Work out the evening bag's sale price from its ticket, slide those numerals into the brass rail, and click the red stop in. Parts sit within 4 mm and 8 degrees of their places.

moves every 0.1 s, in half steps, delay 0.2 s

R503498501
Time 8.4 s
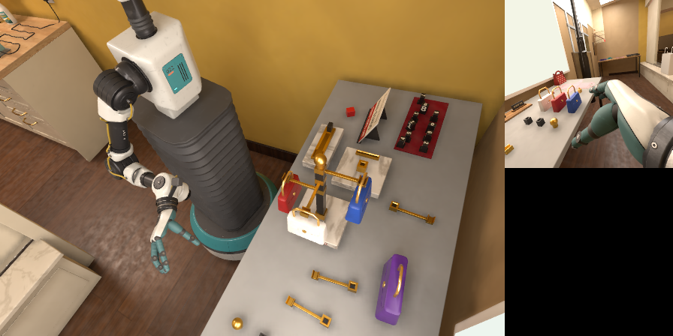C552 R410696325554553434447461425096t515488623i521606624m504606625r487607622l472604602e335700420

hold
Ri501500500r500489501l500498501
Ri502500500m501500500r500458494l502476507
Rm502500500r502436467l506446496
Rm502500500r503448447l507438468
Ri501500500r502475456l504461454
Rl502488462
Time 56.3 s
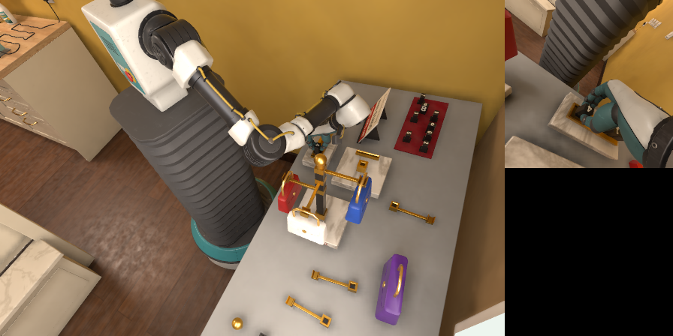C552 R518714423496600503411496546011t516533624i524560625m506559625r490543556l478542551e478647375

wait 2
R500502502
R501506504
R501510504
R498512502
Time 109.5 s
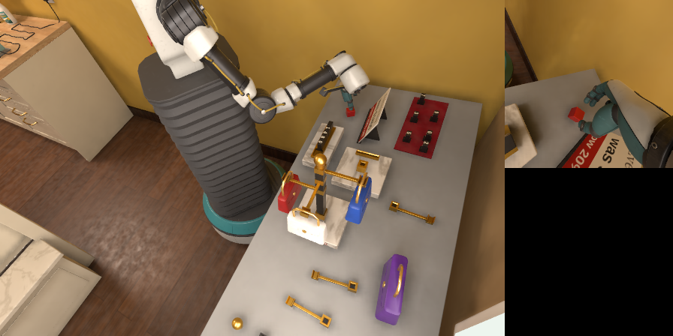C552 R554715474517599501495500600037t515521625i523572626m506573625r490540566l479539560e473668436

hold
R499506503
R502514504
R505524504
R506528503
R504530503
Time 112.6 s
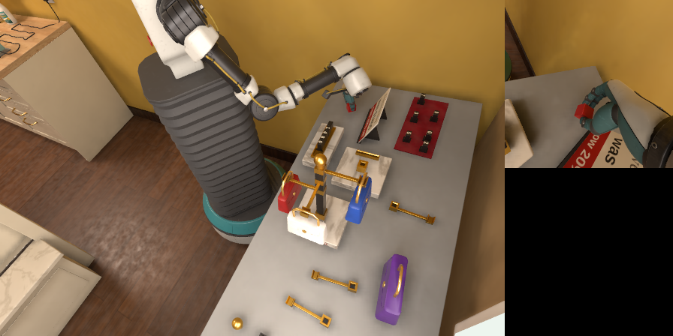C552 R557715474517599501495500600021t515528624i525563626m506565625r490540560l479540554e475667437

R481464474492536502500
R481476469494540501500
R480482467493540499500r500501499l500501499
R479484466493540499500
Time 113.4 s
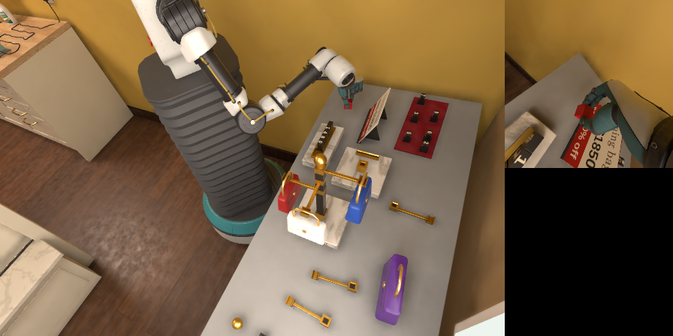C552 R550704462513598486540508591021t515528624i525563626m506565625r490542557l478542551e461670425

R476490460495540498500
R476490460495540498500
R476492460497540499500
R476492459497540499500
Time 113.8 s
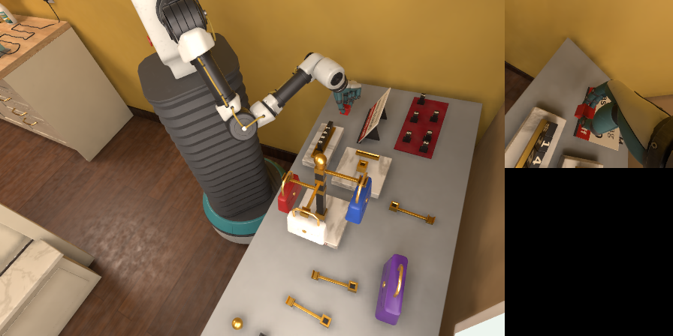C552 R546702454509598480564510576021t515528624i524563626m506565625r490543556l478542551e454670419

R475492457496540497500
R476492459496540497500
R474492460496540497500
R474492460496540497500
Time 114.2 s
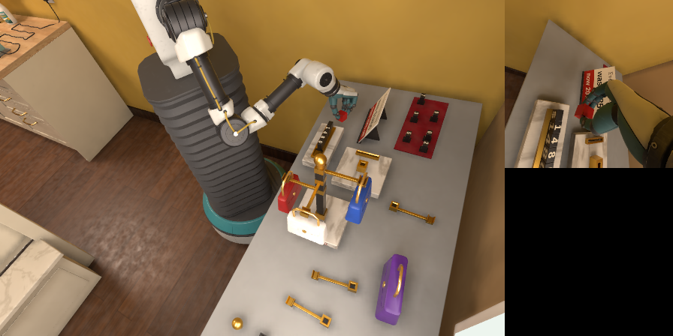C552 R541701445504597476583510555021t515528624i524563626m506565625r490543556l478542551e447669413

R473494458498542496500
R473496458498542496500
R473496458498540496500
R471498459497540495500
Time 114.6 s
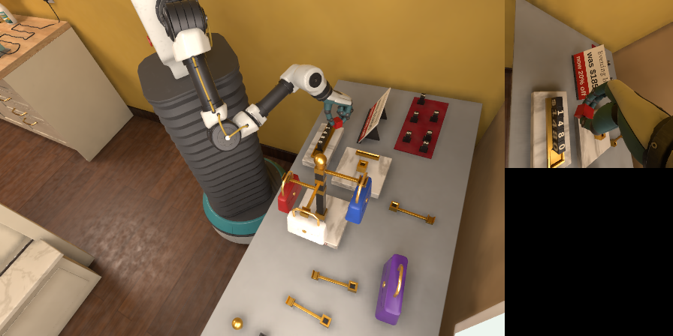C552 R536700436499597475595509530021t515528624i524563626m506565625r490543556l478542551e442667408

R472498461499540494500
R470502461499540494500
R468506462500540496500
R468510465500540496500
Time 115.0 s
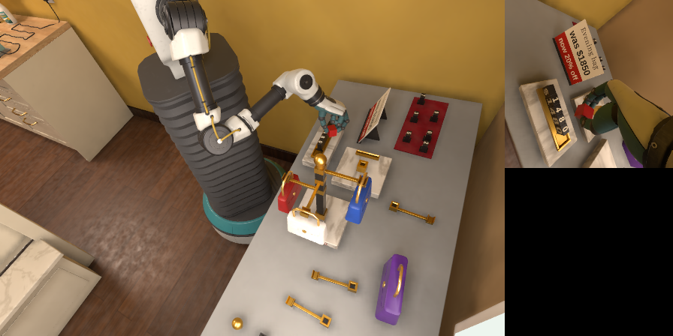C552 R530700428496597475600505502021t515528624i524563626m506565625r490543556l478542551e436664403

R466514471502540495500
R462522475503540494500
R461528482506538494500
R465532489507534496500
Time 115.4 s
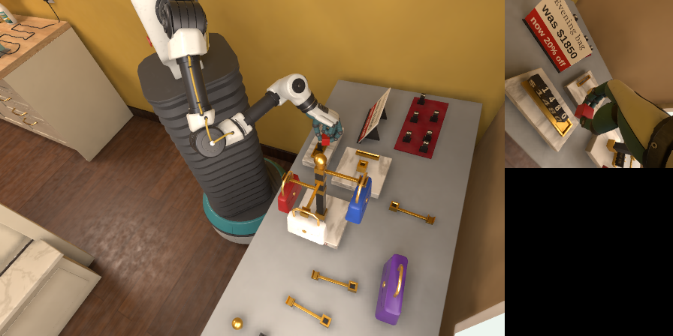C552 R523703421493597478597501475021t515528624i524563626m506565625r490543556l478542551e430662401

R473530496505526497500
R482522501504516498500
R490510503502508499500
hold
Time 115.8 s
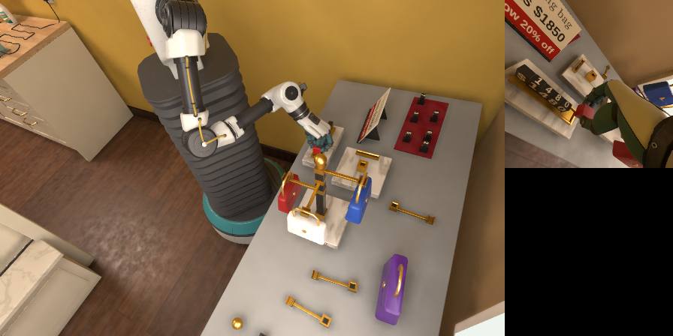C552 R516709418492598484589500455021t515528624i524563626m506565625r490543556l478542551e425664404

R499500503500502500500
R501498502
hold
hold
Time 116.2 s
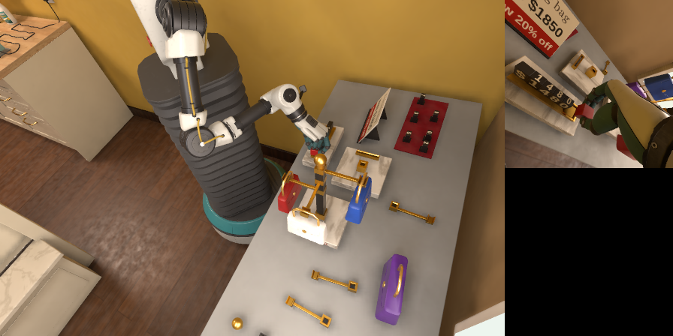C552 R515710418492598485588500452021t515528624i524563626m506565625r490543556l478542551e424664405

hold
Rt503516496
R503498505
hold
R503498505
hold
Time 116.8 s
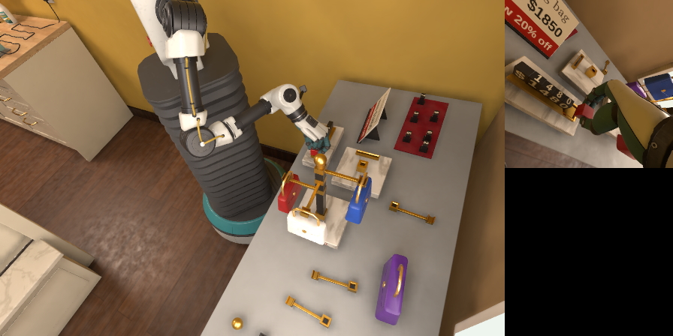C552 R516710419492598485588500452021t515528625i524563626m506565625r490543556l478542551e424665405

hold
hold
R503502505502502499500
R506508511502504499500
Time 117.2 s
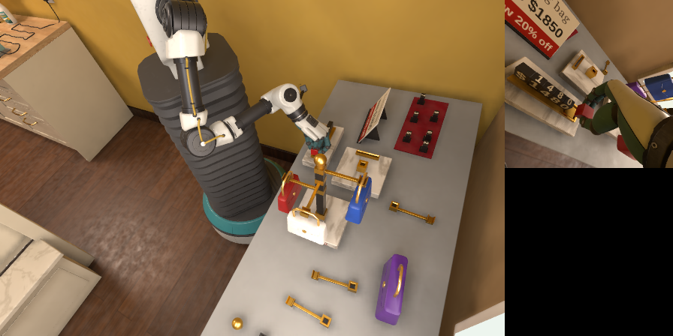C552 R516710419492598485588500452021t515528625i524563626m506565625r490543556l478542551e424665406

R509514513504506498500
R510514515504508498500
R508516511
R506514511502504499500
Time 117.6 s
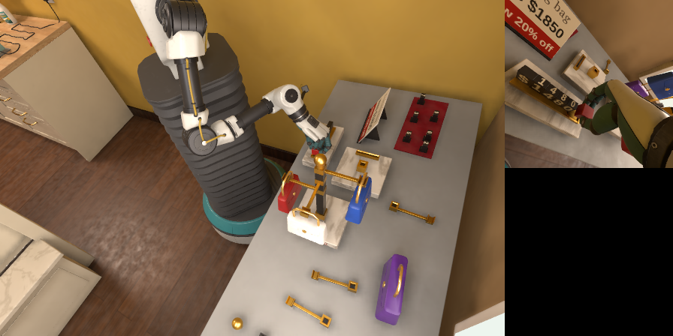C552 R517713421492599487586500449021t515528625i524563626m506565625r490543556l478542551e425668410

R503512505
R502508504
R501504502
hold
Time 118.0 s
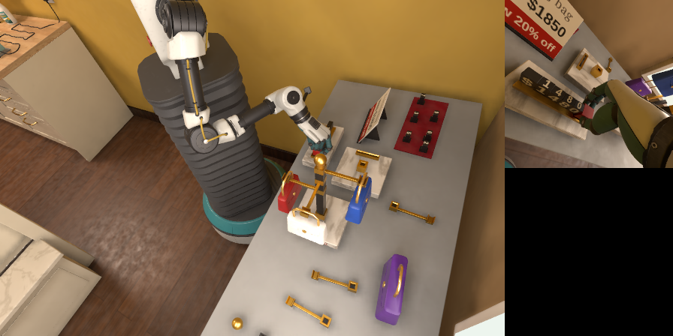C552 R518716422492599488585501448021t515528625i524563626m506565625r490543556l478542551e425669413

hold
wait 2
Rt503525491i497485495m500491497r500500501
R499498503t505536484i496479492m500485494
R499502503t505537484
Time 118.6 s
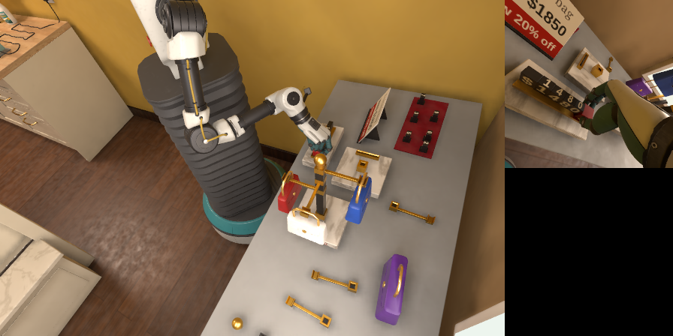C552 R518716422492599488585501448021t515528625i524563626m506564625r490543556l478542551e425669413

R501508502i497478492r500501499
R500514500
R500520500
R497526499
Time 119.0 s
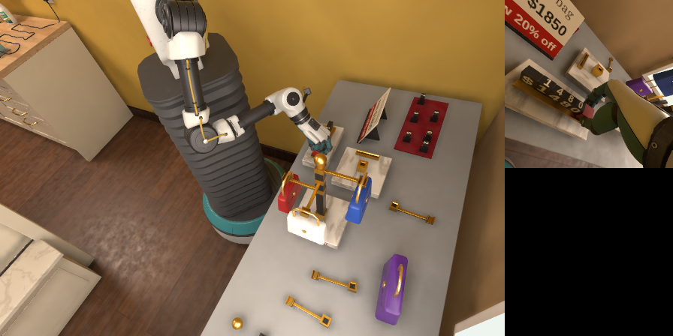C552 R518717422493599488585500448020t515529624i522563626m507564625r490543556l478542551e424669413

R497532499t504536484i498480492m498485493
R496538497501500502500
R496540497
R495536498498500501500
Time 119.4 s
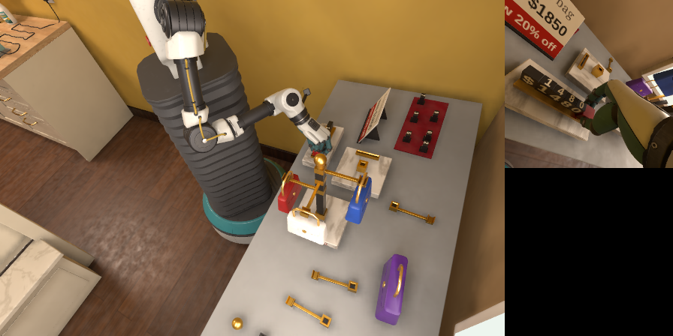C552 R518718422494599488585499448019t513528624i522561625m506563623r490543556l478542551e424669414

R495534498498500501500
R495534496501500506500
R497534495506500511500
R495534496502500508500
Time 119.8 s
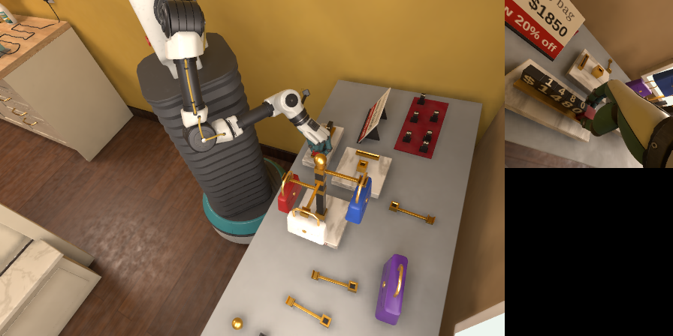C552 R518718422495599487586497448019t513527624i522561625m505562623r490543556l478542551e424670414

hold
R493528499499502503500
R493522499
R495512498
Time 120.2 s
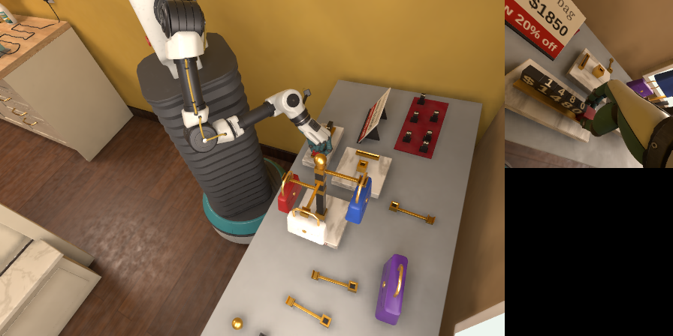C552 R519718422494599488585499448019t513526624i522560625m505561622r490543556l478542551e425670414

R496502500
R496496500
R496492500
R496492502
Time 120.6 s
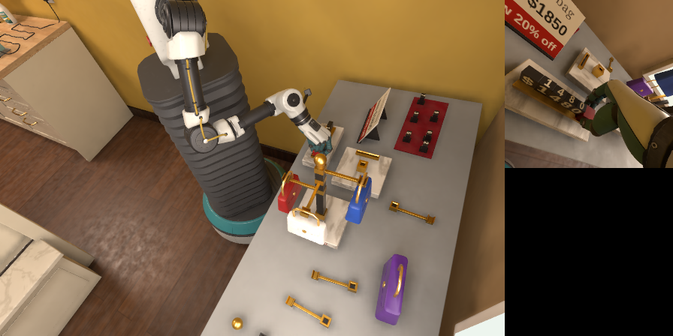C552 R518717422493599488585500448020t514526624i522561625m505562623r490543556l478542551e425669413

R496492502
hold
hold
Rt503531489i499484495m500489496
Rt502523493i500488496m500493497
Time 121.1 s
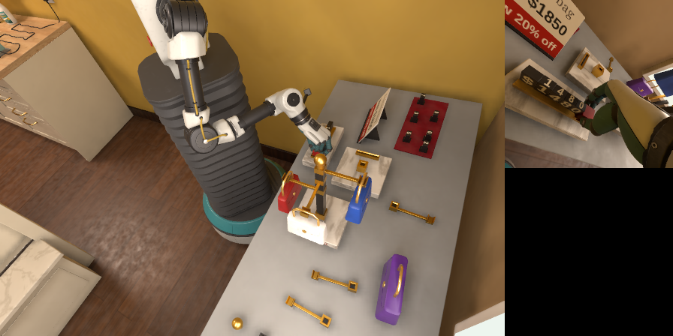C552 R518717422493599488585500448020t514527625i523562626m506563624r490543556l478542551e424669413

Rt501517495i500491497m500495498
Rt501514497i499492498m500496499
R498492501t500511497i499493498m500497499
R499488503t500509498i499494498m500498499
R499486503t500508498i499494498m500498499
R499486503t500507498i499494498r500499501l501499501
Rt500506499i499495499r500499502l501499502
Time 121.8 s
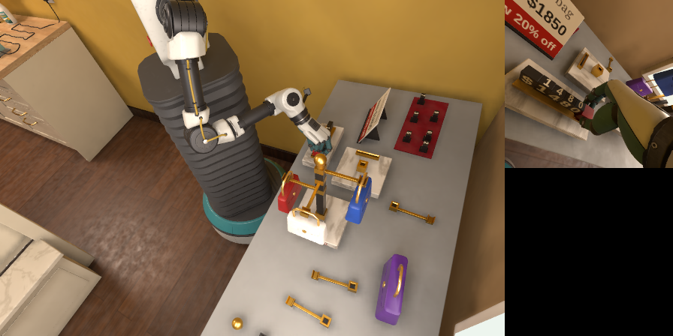C552 R518717422492599488585500448022t515527625i524563626m507565625r490543556l478542551e424669413

Rr500499503l501499503
Rt500505499m500498500r500499503
R501494502l500499502
Rr500499502
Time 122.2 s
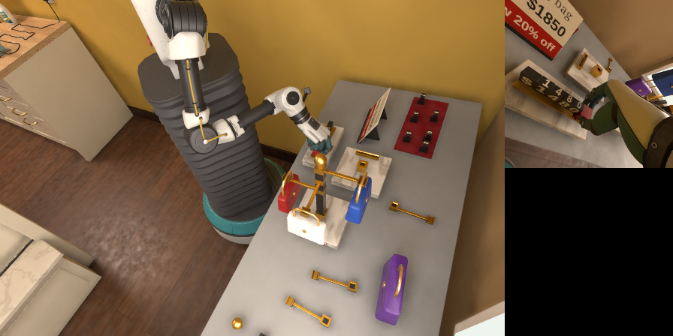C552 R518716421493599488585500448023t515527625i524564626m507565625r490542559l479541553e424669413

Rl500499501
Rl501500501
Rr500500501
hold
Rt500503499i500498499m500499499
Rt500501500i500501500m500501500r500500499l499500500
R499494503t500498500i500502500m500502500
Rt500496500i500504500m500504500
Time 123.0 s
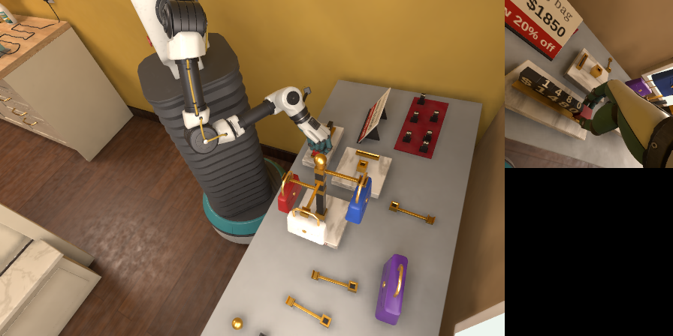C552 R518715421493599488585500448024t515526625i524564626m507565625r490541561l479540555e425669412

Rt500490499i499513499m500510500r500500501l501500501
Ri500513499m500510500r500500502l501500502
Rt500495500i500509499r500499504
Rl500500502
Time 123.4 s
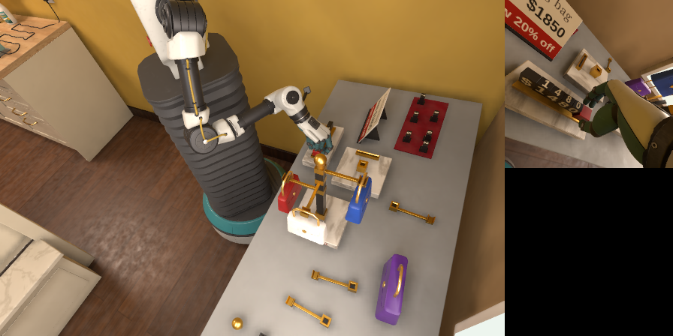C552 R518715421493599488585500448041t514518624i524574626m507574625r490541562l478540556e425669412

Rr500500502l500500502
Rr500500502
hold
Rl501499501
R502494504i500499500
R502486504
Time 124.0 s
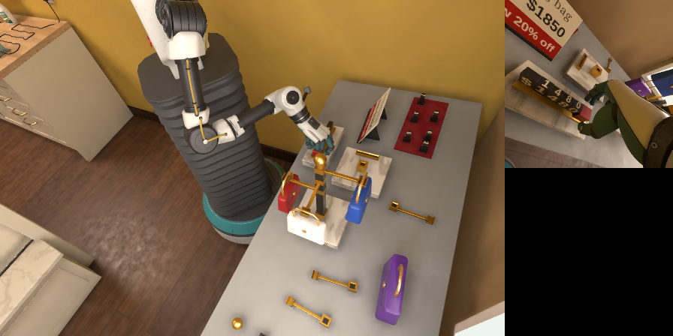C552 R518715421493599488585500448046t514516625i524577625m507577625r490540566l478540559e425669412

R501472506
R500454509
R492442511
R484438513
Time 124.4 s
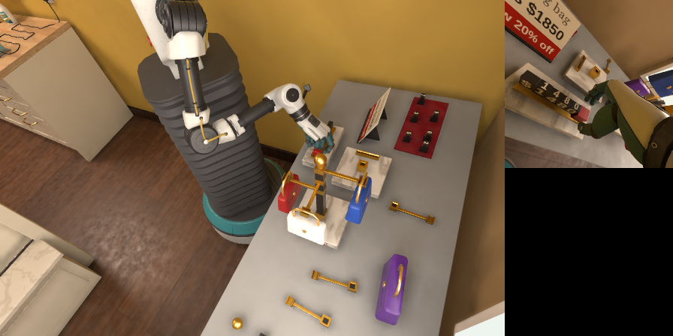C552 R518710422493599488585500448045t514516625i524577625m507577625r490540566l479539560e425668411

R473440512
R466440514
R463444515
R465446514
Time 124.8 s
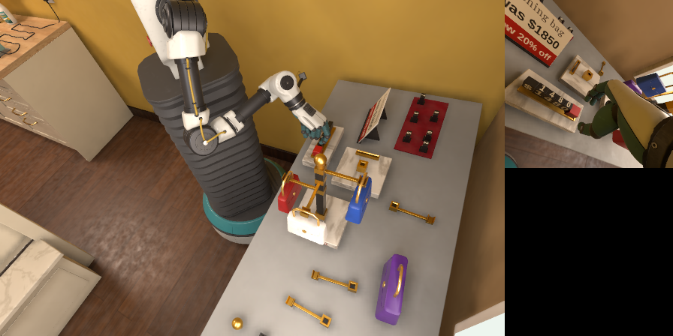C552 R513699424493599488585500448045t514516625i524577625m507577625r490540566l479539560e425666408

R471456513
R481466510
R490480507
hold
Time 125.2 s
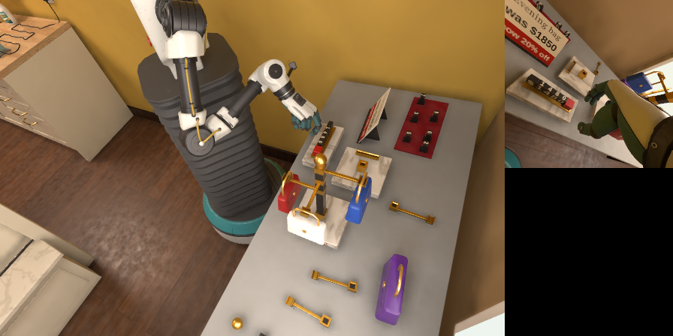C552 R507690426493599488585500448045t514516625i524577625m507577625r490540566l479539560e422666408

R500498504
hold
hold
hold
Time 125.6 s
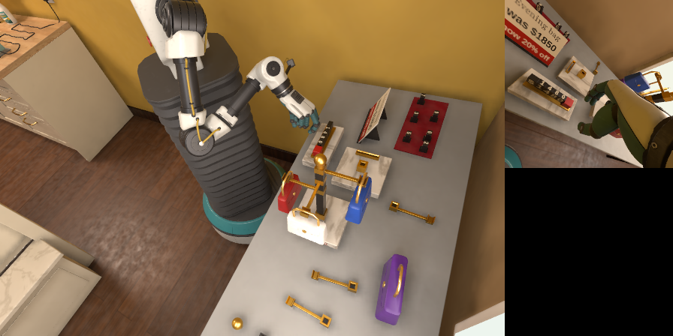C552 R506689426493599488585500448045t514516625i524577625m507577625r490540566l479539560e422666408

hold
hold
hold
hold
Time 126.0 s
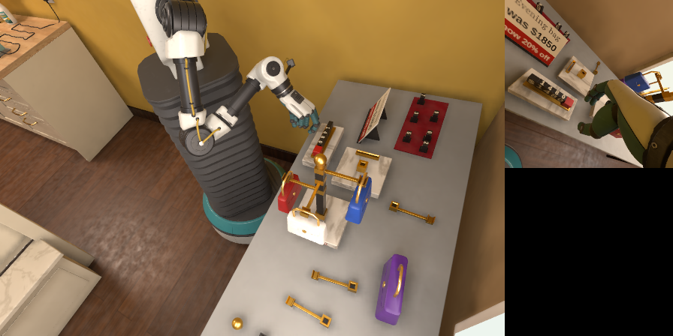C552 R506689426493599488585500448045t514516625i524577625m507577625r490540566l479539560e422666408

hold
hold
hold
hold
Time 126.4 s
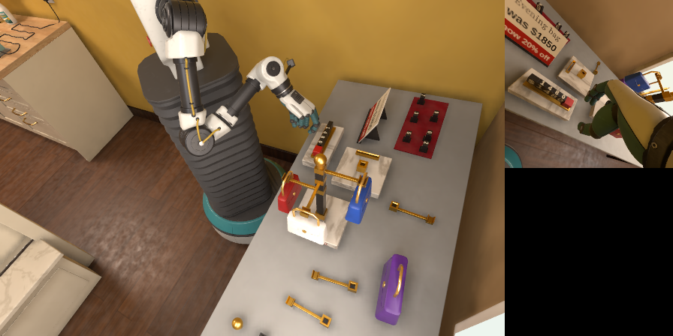C552 R506689426493599488585500448045t514516625i524577625m507577625r490540566l479539560e422666408

done
